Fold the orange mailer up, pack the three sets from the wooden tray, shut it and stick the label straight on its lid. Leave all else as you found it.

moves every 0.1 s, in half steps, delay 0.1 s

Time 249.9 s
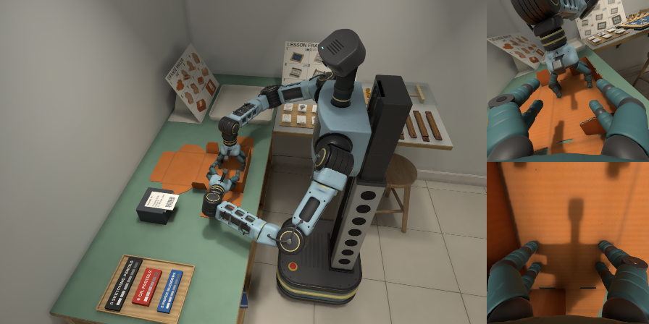C543 R480754515500600499401500516086t519450631i519552631m481552631r481449631e527703574 L475733483516522596591535477080t519548631i519452631m481453631r481543631e533722394

Rt500498500m500497501 Lr500509499
Ri500497501
R498500500500500500500 Lr500510499
R500494502t500497500 Lr500511499
R502484502i500496500
R502468502t499500500i500498500r500502500 Lr500511499
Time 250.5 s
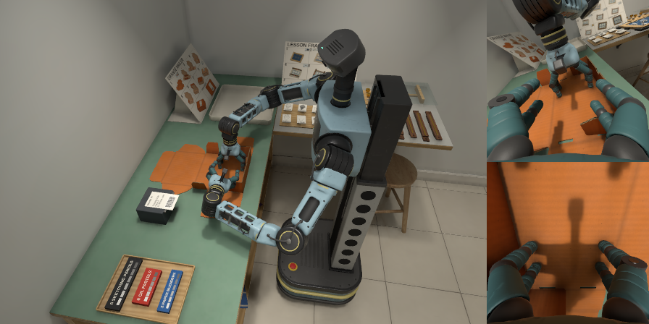C543 R480754515500600500401500516087t519448631i519551632m481551631r481449631e527703575 L474733484516522596591534477080t519548631i519452631m481453631r481545631e533722394

R500452500t500507501i500493501m500492501r500510501 Lr500511499
R500446500498500500500t500517501i500478500m500477500r500525500 Lr500511499
R500448500496500501500t500508498i500493494m500494495r500507496 Lr500512499
R502450500492500501500t500508488i500491484m500490483r500513481
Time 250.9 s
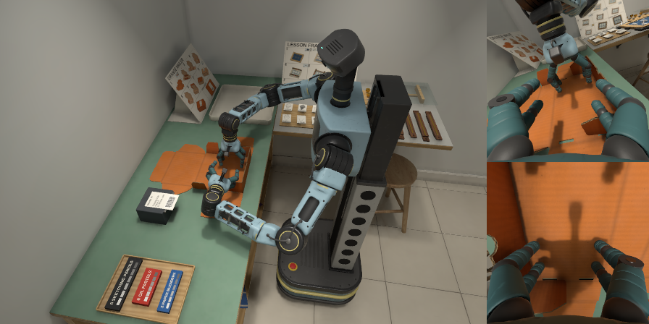C543 R480748515500600499401500516071t518455632i519542632m481542633r481458632e527701575 L474733484516522596591534477080t519548631i519452631m481453631r481546631e532722394

R504452499490500501500t500512481i500493481m500493481
R512456498488500502500t500512484i500491485m500491485r500508485 Lr500512498
R522462497488500502500t500509489i500492490m500493490r500506491
R532472498488500500500t500508494i500492494m500492494r500507494
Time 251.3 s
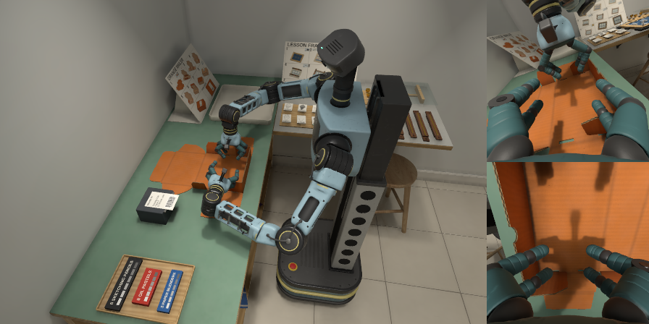C543 R480740515499600494401500516044t519470615i519530615m481529615r481471615e527699578 L474733484516522596591534477080t519548631i519452631m481453631r481547632e532722394

R540482495488500500500t500508496i500493496m500493496r500507496
R544492496490500499500t500505497i500492496m500492496r500508496 Lr500513497
R548498493490500501500t500503499i500497499m500497499r500503499
R548504495492500501500t500504498i500493497m500493497r500507497
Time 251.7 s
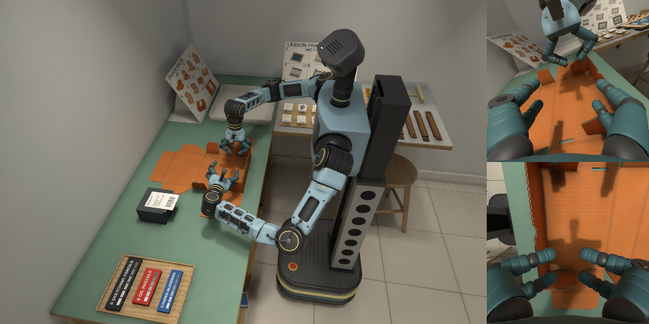C543 R486736514498599488401500516026t519479609i519521609m481521609r481479609e530700582 L474733484516522596591534477080t519548631i519452631m481453631r481547632e532722394

R548508493490500501500t500500501i500500501m500501501r500499501
R544516494490500499500
R540522495490500499500e526512525
R534532495i500502501 Lr500514497
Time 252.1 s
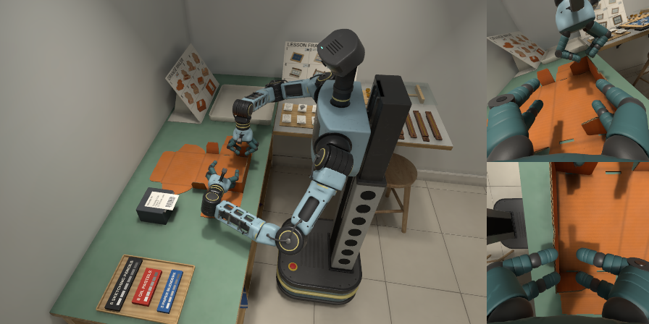C543 R494737513497598483401499517022t519480609i519518608m481519609r481481608e534702586 L474733484516522596591534477080t519548631i519452631m481453631r481547631e532722394

R524540497
R516546498
R508548499 Lr500514497
R504548499
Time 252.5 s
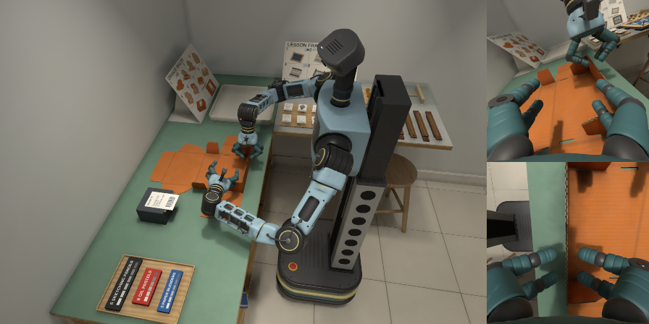C543 R498743513497598480401500516024t519480609i519520609m481520609r481480609e537705588 L474733484516522596591534477080t519548631i519452631m481453631r481547631e532722394

R500546500
R500534500
Lr500515497
hold
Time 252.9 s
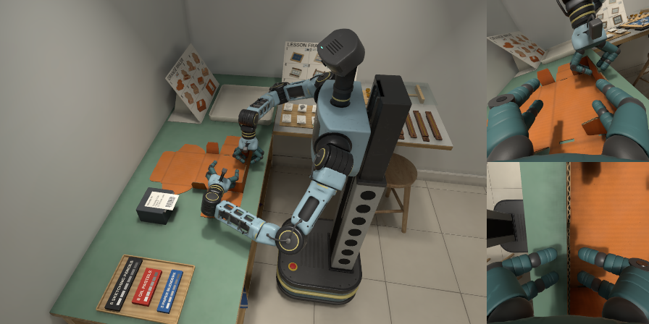C543 R499750513497598480401501516024t519480609i519520609m481520609r481480609e539707588 L474733484516522596591534477080t519548631i519452631m481453631r481547631e532722394

Rt500505500i500495500m500495500r500505500
hold
Rt500505500i500495500m500495500r500505500
Rt500505500i500495500m500495500r500505500
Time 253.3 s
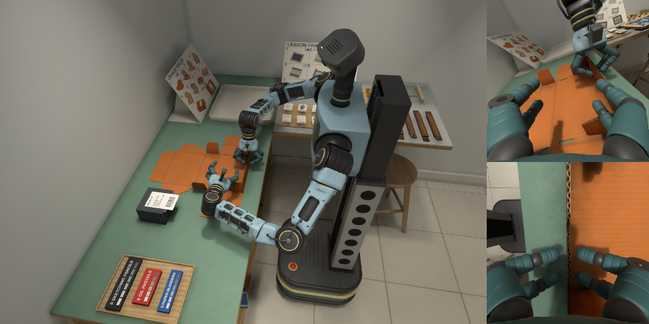C543 R499751513497598480401500516018t519483609i519517609m481517609r481483609e539708588 L474733484516522596591534477080t519548631i519452631m481453631r481547631e532722394

Rt500505500i500495500m500495500r500505500
Rt500505500i500495500m500495500r500505500
Rt500505500i500495500m500495500r500505500
Rt500505500i500495500m500495500r500505500 Lr500516496
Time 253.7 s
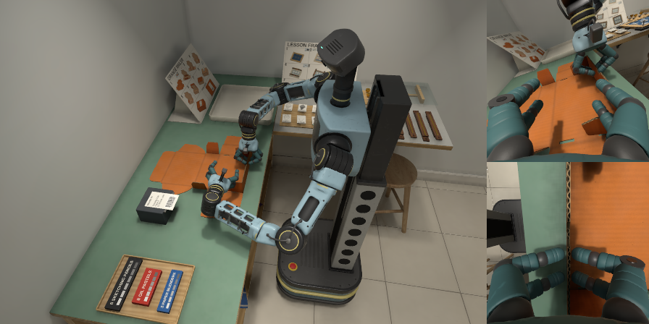C543 R499751513497598480401500516006t519489609i519511609m481512609r481488609e539708588 L474733484516522596591534477080t519548631i519452631m481453631r481547631e532722394

Rt500505500i500495500m500495500r500505500
Rt500501500i500499500m500499500r500501500
Rt500504496i500493494m500493494r500506495
Rt500509491i500486487m500486487r500513488 Lr500516497
Rt500512488i500482482m500482482r500517483
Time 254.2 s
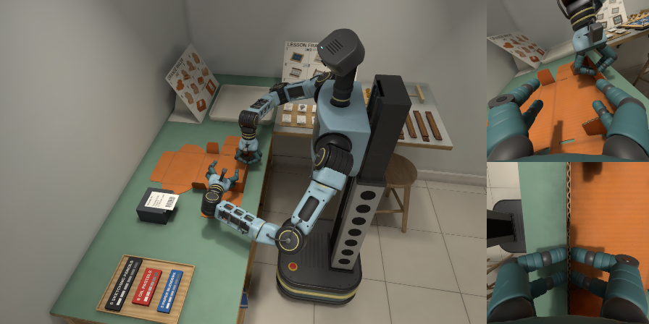C543 R499751513497598480401500516000t519493610i519508610m481508609r481492609e539707588 L474733484516522596591534477080t519548631i519452631m481453631r481548631e532722394

Rt500511490i500483484m500484484r500516485
Rm500484486
Rr500515486
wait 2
R500502500
R500508500
R500514500
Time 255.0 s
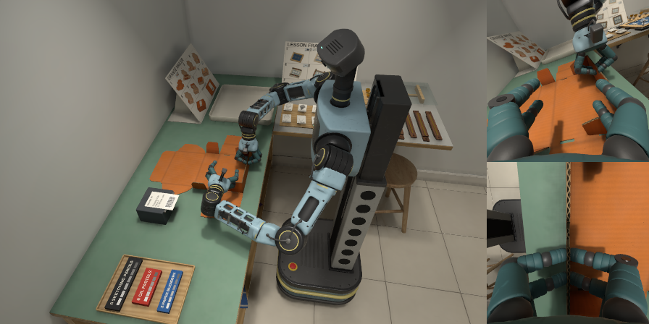C543 R498751513497598480401500516000t519494608i519507608m481506608r481494607e539708588 L474733484516522596591534477080t519548631i519452631m481453631r481548631e532722394

R500518498
R500520498
Lr500516497
hold
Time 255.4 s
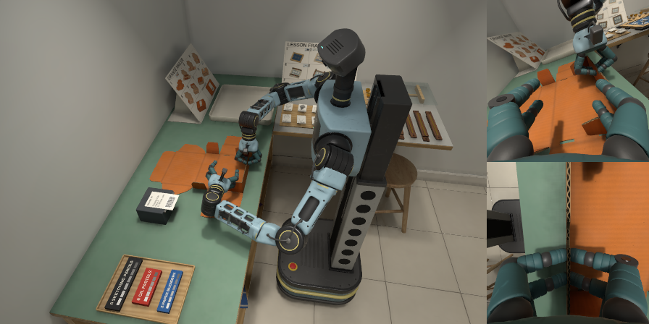C543 R498752513497598480401500516000t519494607i519506607m481506607r481494607e539708588 L474733484516522596591534477080t519548631i519452631m481453631r481548631e532722395

hold
R500518500 L496486501503500504500
L488458502500500500500r500517497
L469448506494494487500
R500514500 L449456511487488467500r500499500
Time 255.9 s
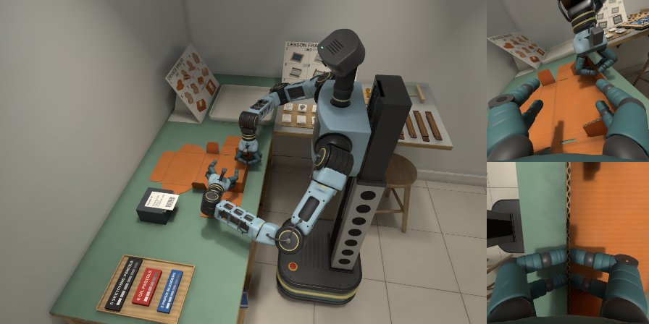C543 R498752513497598480401500516000t519494606i519506607m481506606r481494606e540708588 L473731484516522596591534477080t519548631i519452631m481453631r481557630e532722394

L429478516480484454500r500489502
L420494519477482447500r500487502
L414502520474480445500
L412506520474478443500
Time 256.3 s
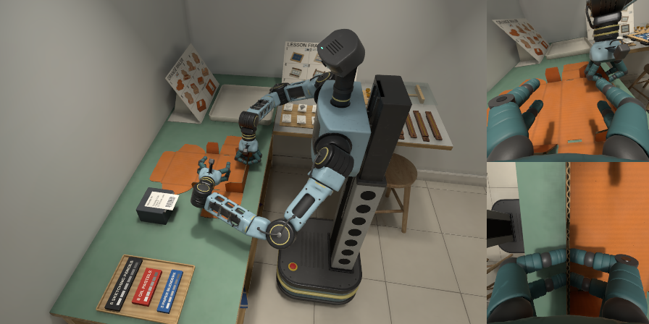C543 R498752513497598480401500516000t519494606i519506607m481506606r481494606e540708588 L464726486515528595597513481080t519548631i519452631m481453631r481553630e523718398

L414510518474478443500r500497500
L420518517474480445500
L435538515478484455500
L451562511483488468500
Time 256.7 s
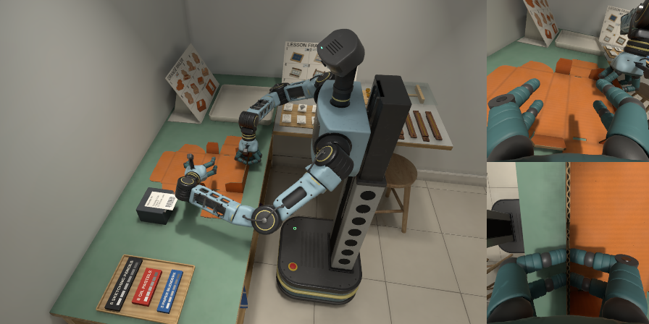C543 R498752513497598480401500516000t519494606i519506607m481506607r481494606e540708588 L450727489515536592598480492080t519548631i519452631m481453631r481549631e512711408

L473584506489492481500
L490594503
L506574499
L516542498
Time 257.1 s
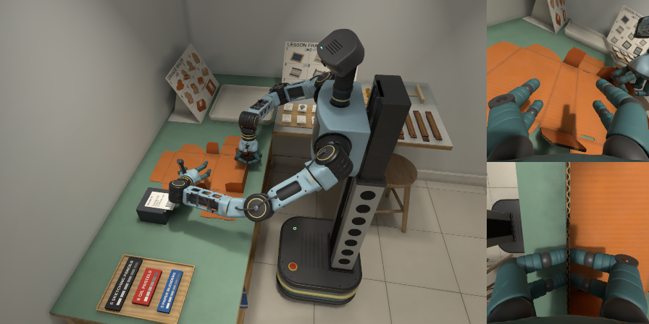C543 R498752513497598480401500516000t519494606i519506607m481506607r481494606e540708588 L444739490516540590594466499080t519548631i519452631m481453631r481548631e508709417

L520514497500498500500
L520496495502500500500
L522486495506500499500e514508472
L521478493510500499500
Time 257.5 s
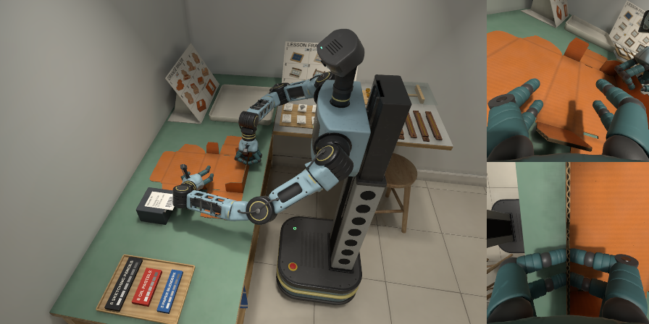C543 R498752513497598480401500516000t519494606i519506607m481506607r481494606e540708588 L447743490515541590594465499080t519548631i519452631m481453631r481548631e510712416

L525474492514500498500
L525470492516500498500
L529468492518500498500
L533468491518500498500m500502501
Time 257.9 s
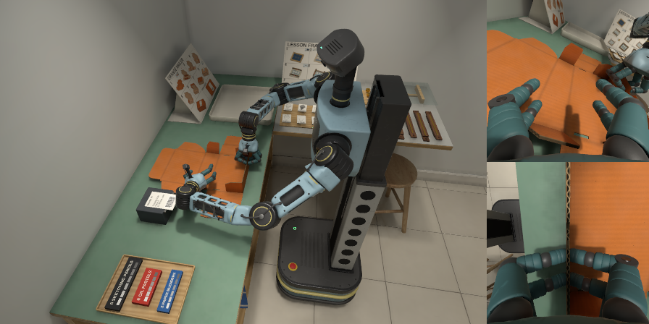C543 R498752513497598480401500516000t519494606i519506606m481506606r481494606e540708588 L450740489516535592594465497080t519548631i519452631m481450630r481548631e513714411

R500514500 L539470489520500495500m500503501
L543474488520500495500m500504501
L547480488516500498500m500505501
L551488489510502503500
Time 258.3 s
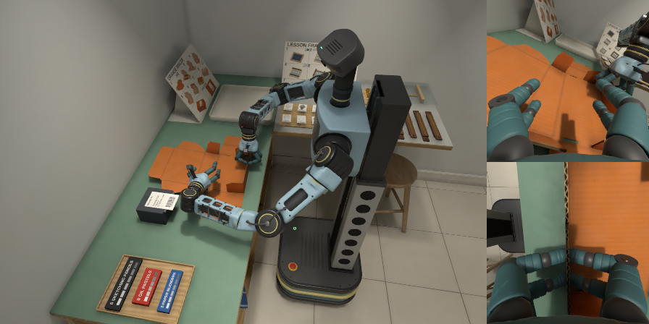C543 R499752513497598480401500516000t519494606i519506606m481506607r481494606e540708589 L455734487516525595593464494080t519548631i519452631m481449630r481548631e518717406

L553496491507502507500m500506501
L553504493505502509500
L552512493503502510500m500506501
L550518495503502508500m500507502
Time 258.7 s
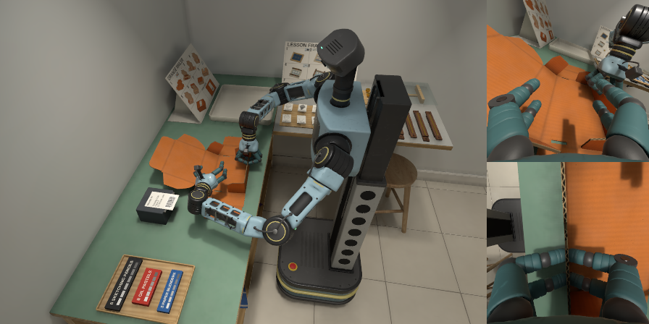C543 R499752513497598480401500515000t519493606i519505606m481506607r481494606e540708589 L463732485516522596595469491080t519548631i519452631m481450630r481548631e523719400

L546524496503502506500
L542528496505504503500m500507502e532510480
L536530499504504501500
L528532500506504497500
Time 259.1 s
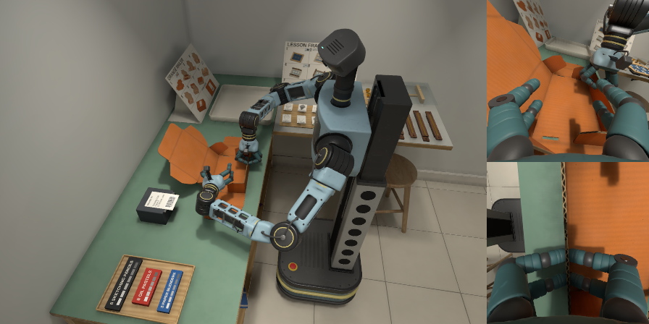C543 R499752513496598480401500515000t519493606i519505606m481506607r481494606e540708588 L469732483515523596597478490080t519548631i519452631m481451631r481548631e529720395

L519530503505502493500
hold
Lm500502500
Lm500497499
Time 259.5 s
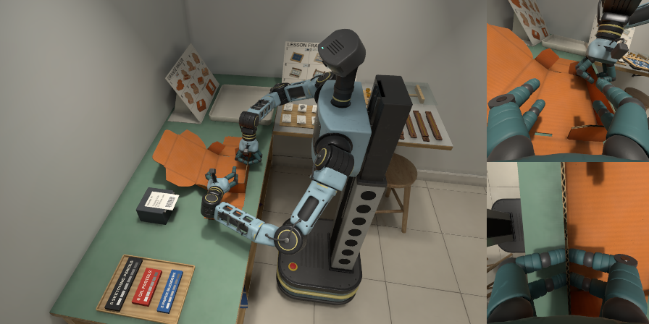C543 R499752513497598480401500515000t519493606i519505606m481506607r481494606e540708588 L473736483516523596597480489080t519548631i519452631m481456632r481548631e531721394

Lm500496499
Lm500496499
hold
hold
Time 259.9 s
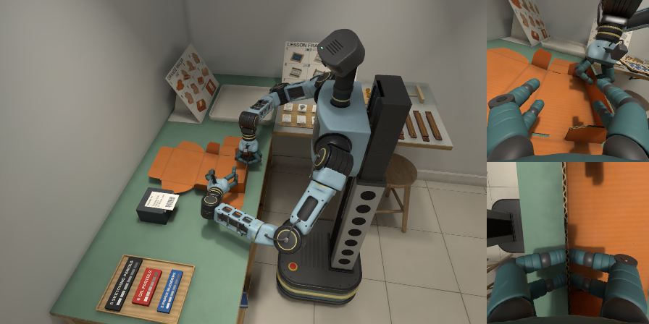C543 R498752513497598480401500516000t519493606i519505606m481506606r481494606e540708588 L473736483516521596597478488080t519548631i519452631m481453631r481548631e531721394

hold
L498502502
hold
hold
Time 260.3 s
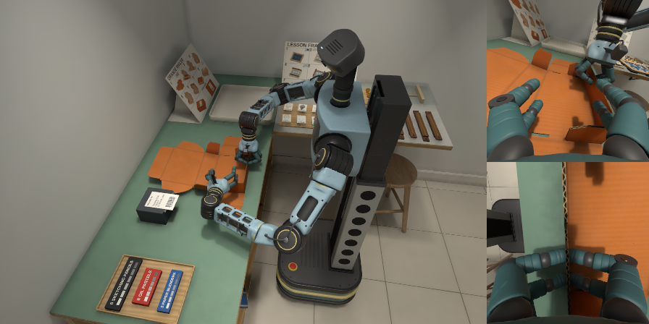C543 R498752513497598480401500516000t519493606i519505606m481506607r481494606e540708588 L473736483516521596597478488080t519548631i519452631m481452631r481548631e531721394

hold
L502478500
L504456497
L499440490
L492440485
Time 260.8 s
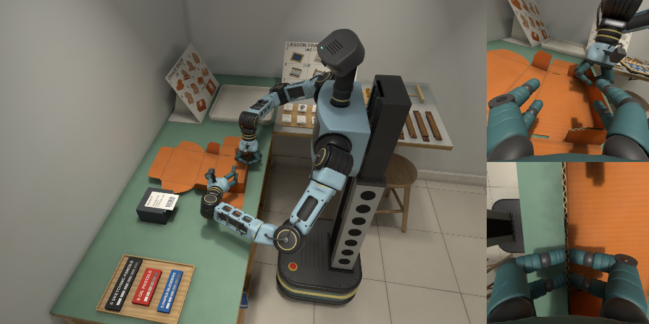C543 R498752513497598480401500516000t519493606i519505606m481506606r481494606e540708588 L473734483516521596597478489080t519548631i519452631m481452631r481548631e531721394

L490458485
L495476491
hold
hold
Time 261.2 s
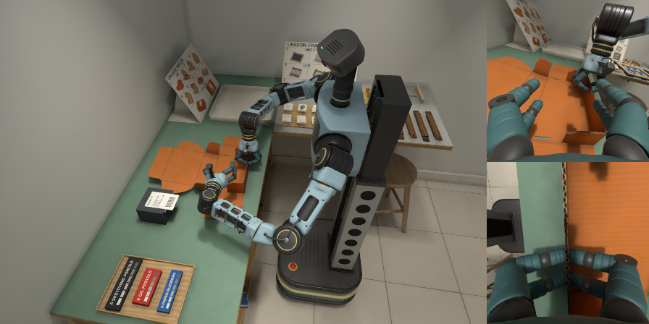C543 R498752513497598480401500516000t519493606i519505606m481506606r481494606e540708588 L472726481516521596597478489080t519548631i519452631m481452631r481548631e530718392

hold
hold
L480496474485494494500
L461496449470490486500
L445506435459486483500
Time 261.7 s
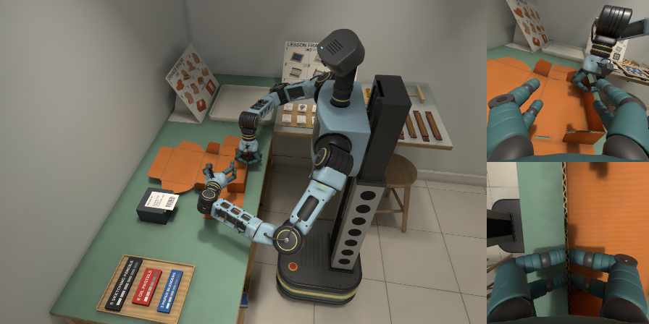C543 R498752513497598480401500516000t519493606i519505606m481506607r481494606e540708588 L472726480516522596597477489080t519548631i519452631m481452631r481548631e530718391

L439522440459486483500
L442550463470490488500
L452568488
L470554518
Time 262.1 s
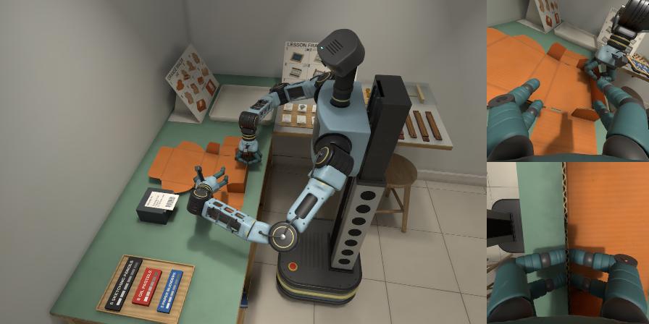C543 R498752513497598480401500516000t519493606i519505606m481506607r481494606e540708588 L462729471512540591595468501080t519548631i519452631m481452631r481548631e525711390

L489526538
L503500548
L509488553
L509490553496500501500
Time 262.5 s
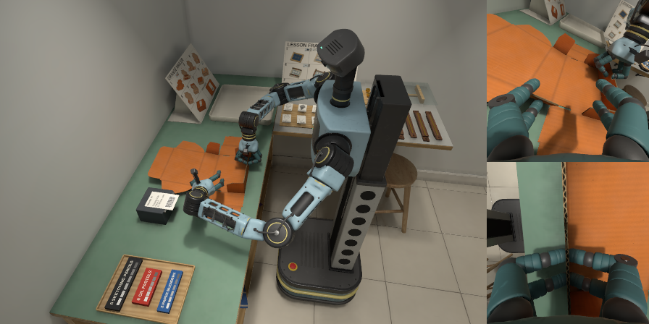C543 R498752513497598480401500516000t519493606i519505606m481506606r481494606e540708588 L459735475512543589594467503080t519548631i519452631m481452631r481548631e522713395

L508496555494500501500e486498516
L504506558492500501500e483498521
L502514558490500501500
L499524555490500501500
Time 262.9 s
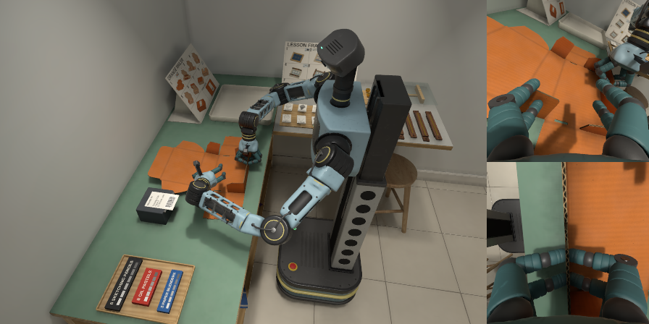C543 R498752513497598480401500516000t519493606i519505606m481506606r481494606e540708588 L460734484512545588594467504080t519548631i519452631m481452631r481548631e520713398

L495530549488500502500
L493536539488498502500
L492540533488498502500
L496538527490500501500
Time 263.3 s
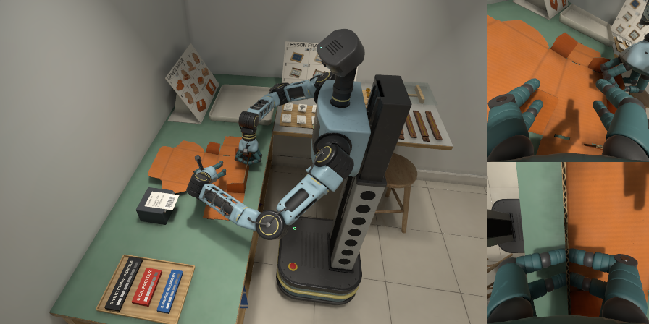C543 R498752513497598480401500516000t519493606i519505606m481506606r481494606e540708588 L460739491512551585595468506080t519548631i519452631m481452631r481548631e517714402

L497536521490500501500
L498528514
L497520510
L499514506
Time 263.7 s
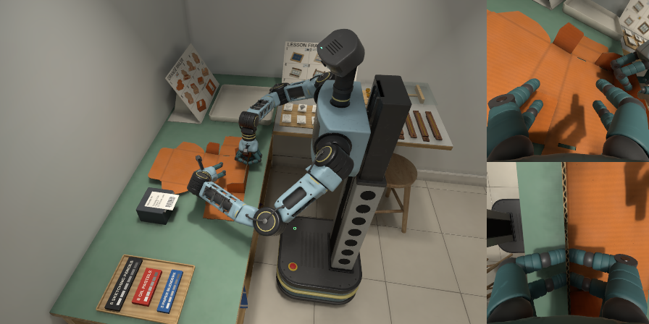C543 R498752513497598480401500516000t519493606i519505606m481506607r481494606e540708588 L459744495511555583595469508080t519548631i519452631m481452631r481548631e516714406

hold
Lm500499501
hold
hold
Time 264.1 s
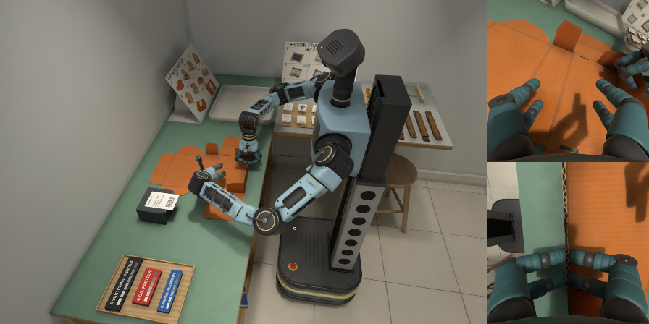C543 R498752513497598480401500516000t519493606i519505606m481506607r481494606e540708588 L459746495510556582595470509080t519548631i519452631m481453631r481548631e516715406

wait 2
L503500504m500498500
L505480503506502497500m500497500
L506456503510502497500
L507426495514500496500
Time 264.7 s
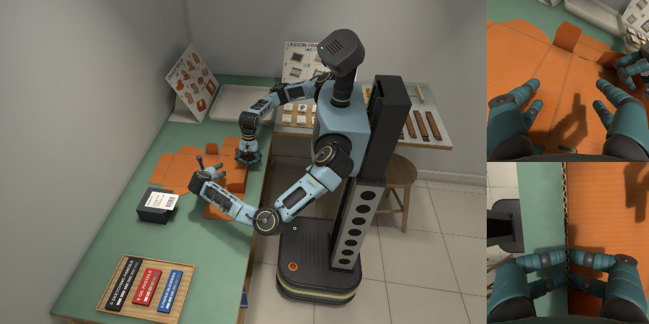C543 R498752513497598480401500516000t519493606i519505606m481506606r481494606e540708588 L459744496511555583595470508080t519548631i519452631m481452631r481548631e516715406

L512408484516500498500
L519404461518500498500m500501500
L517414445520502497500
L485442452518502498500
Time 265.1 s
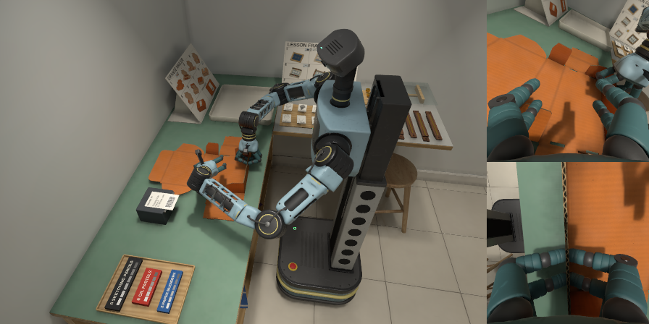C543 R498752513497598480401500516000t519493606i519505606m481506606r481494606e540708588 L461730492511548587595468506080t519548631i519452631m481451631r481548631e517713402

L444470471516502498500
L410490490514500498500
L401500501512500498500
L426502504
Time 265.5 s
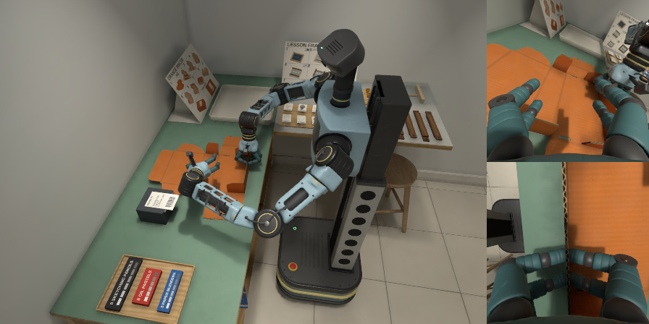C543 R498752513497598480401500516000t519493606i519505606m481506606r481494606e540708588 L453725488512540591594466502080t519548631i519452631m481451631r481548631e515712403

hold
hold
hold
L498500500
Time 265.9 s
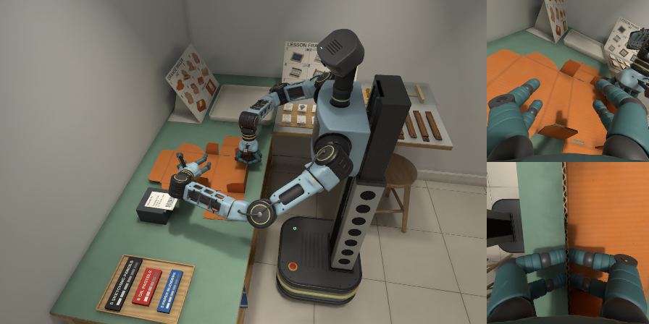C543 R498752513497598480401500516000t519493606i519505606m481506607r481494606e540708588 L446725488513538592594466501080t519548631i519452631m481451631r481548631e510709411

hold
R500516500
R500518500
R500520500
hold
R500522500
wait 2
L500522502500500498500
L501542504e503506506
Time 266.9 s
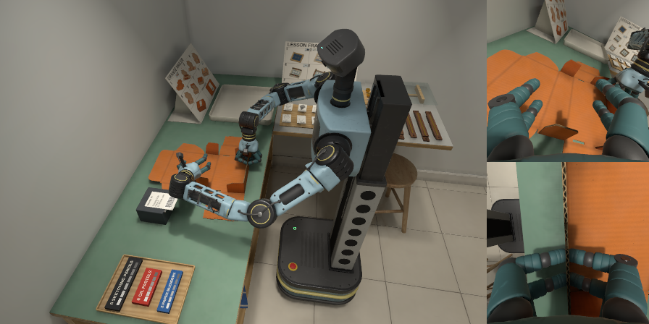C543 R498752513496598480401500516000t519493606i519505606m481506606r481494606e540708588 L445725488512538592594466502080t519548631i519452631m481451631r481548631e510709411

Rt500511493i500486487m500485487r500515488 L503560506
L503566506
L505570503
L504566501
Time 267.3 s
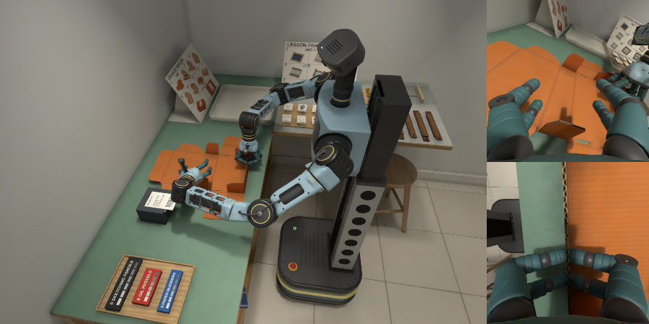C543 R498752513496598480401500516000t519493606i519506606m481506606r481494605e540708588 L446734489513538592594465501080t519548631i519452631m481451631r481548631e510711412

L510548499
L516528498
L520508497
L520498497502500498500
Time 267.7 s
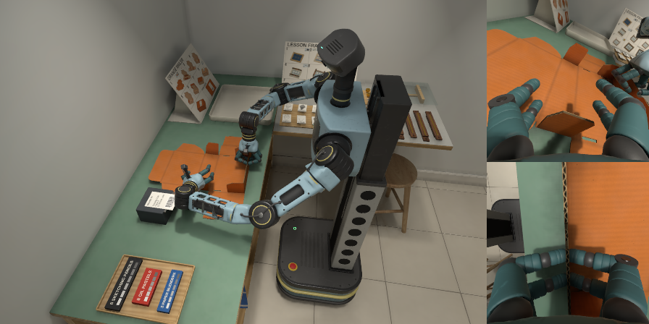C543 R498752513496598480401500516000t519494606i519506606m481506606r481494605e540708588 L448741489512538592594465502080t519548631i519452631m481451631r481548631e512713413

L520490497506500497500
L520484495508500499500
L522480495510500499500
L522478495510500499500
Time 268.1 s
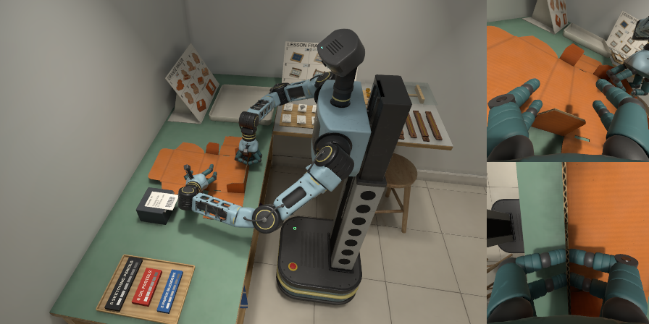C543 R498752513496598480401500516000t519494606i519506606m481506606r481494605e540708588 L451739488512535593594465501080t519548631i519452631m481451631r481548631e514715410

L523480493512500498500
L525480492514500498500m500502500
L527480494514500496500m500503500
L527482494514500496500m500504500
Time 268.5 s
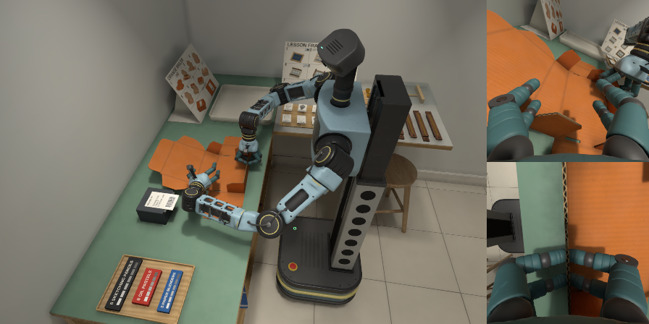C543 R498752513496598480401500516000t519494606i519506606m481506606r481494605e540708588 L454736487512529595593464499080t519548631i519452631m481449631r481548631e518717406

L522488497m500505500
Lm500506500
L506500499m500507501
Lm500507501
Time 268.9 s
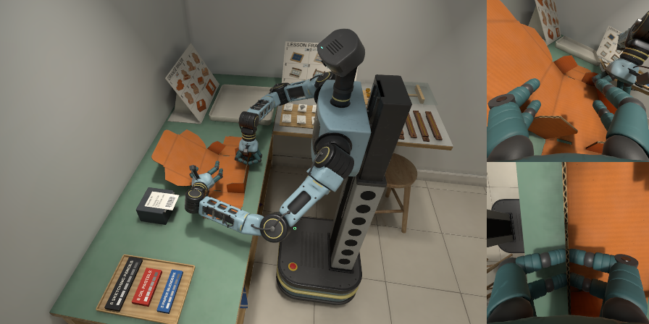C543 R498752513496598480401500516000t519494606i519506606m481506606r481494605e540708588 L457733486513525596593464497080t519548631i519452631m481449630r481548631e521719404

Lm500507501
Lm500507501
L502502500
L512500498504500497500m500507501
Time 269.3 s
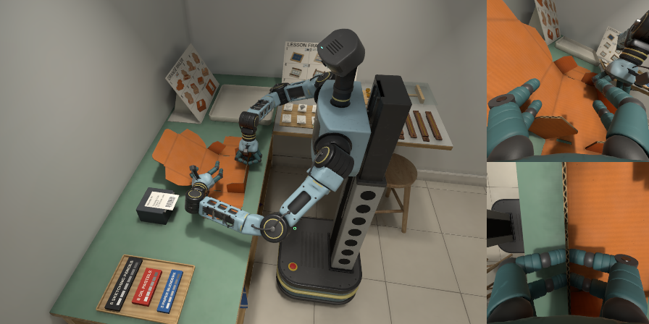C543 R498752513496598480401500516000t519494606i519506606m481506606r481494605e540708588 L457733486513525596593464497080t519548631i519452631m481451630r481548631e521719404

L522498495508500497500
L529496494508500499500m500507501
L536500495506500501500e526506472
L540504497503500504500e528506470
